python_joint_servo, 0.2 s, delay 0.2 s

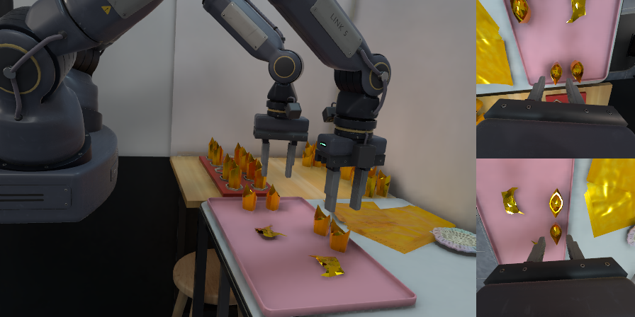R joints 8 51 6 78 -30 54 -82, 567 -243 89, 0 1 -100, 99 11 0, 42. L joints -39 64 -21 77 1 50 106, 515 -39 89, 0 0 -100, -98 20 -1, 42. Torso joints 510. Base. Camera 201 -862 322, 26 94 -24, 97 -25 8
right.servo_j([0.135, 0.882, 0.105, 1.359, -0.532, 0.945, -1.428])
right.gripper.move(0.042)
left.servo_j([-0.681, 1.114, -0.362, 1.337, 0.019, 0.880, 1.846])
left.gripper.move(0.042)
torso.move(0.510)
base.move(0.000, 0.000, 0.000)

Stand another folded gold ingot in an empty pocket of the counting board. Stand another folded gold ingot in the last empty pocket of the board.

right.servo_j([0.151, 0.984, 0.078, 1.342, -0.561, 0.859, -1.413])
right.gripper.move(0.031)
left.servo_j([-0.653, 1.216, -0.356, 1.328, 0.029, 0.792, 1.848])
left.gripper.move(0.031)
